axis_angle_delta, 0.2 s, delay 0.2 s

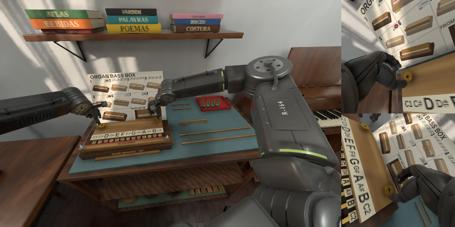R 580 -144 127, 0 0 -100, 94 33 0, 36, tips 12 15 105, 20 63 105, 5 64 105, -9 34 55, -18 33 50. L 657 125 129, 0 0 -100, -100 -8 0, 36, tips 13 -15 104, 20 -64 105, 5 -64 105, -8 -34 56, -18 -33 50. Base. Head -24 40. Camera 132 -35 521, 70 -31 -64, -41 -91 0

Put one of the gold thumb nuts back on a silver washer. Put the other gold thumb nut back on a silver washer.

right position: 0.1 0.0 -2.4; gripper: 3.5; thumb: 0.0 0.1 0.0; index: 0.0 0.0 0.1; ring: 0.0 0.0 0.0; little: 0.0 0.0 0.0
left position: 0.0 -0.1 -2.4; gripper: 3.6; thumb: 0.0 0.0 0.0; ring: 0.0 0.0 -0.1; little: 0.0 0.0 -0.1
base: 0.0 0.0 0.0
head: 0.1 0.0
